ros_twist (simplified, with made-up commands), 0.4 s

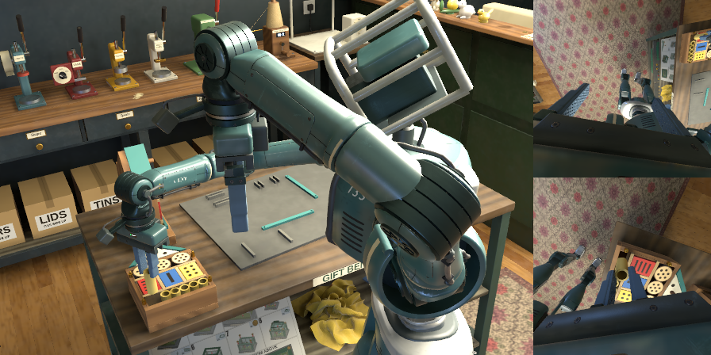R 545 -136 160, 0 0 -100, 80 -59 0, 22. L 327 228 535, 0 0 -100, 0 -100 0, 110. Base. Camera 319 911 935, -4 -88 -48, -100 8 -5

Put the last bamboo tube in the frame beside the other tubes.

right_twist: {linear: {x: 0.003, y: 0.000, z: -0.015}, angular: {x: 0.02, y: -0.01, z: 0.00}}
right_gripper: {position: 0.000}
left_twist: {linear: {x: 0.000, y: 0.000, z: 0.000}, angular: {x: 0.00, y: 0.00, z: 0.00}}
left_gripper: {position: 0.110}
cmd_vel: {linear: {x: 0.000, y: 0.000}, angular: {z: 0.000}}
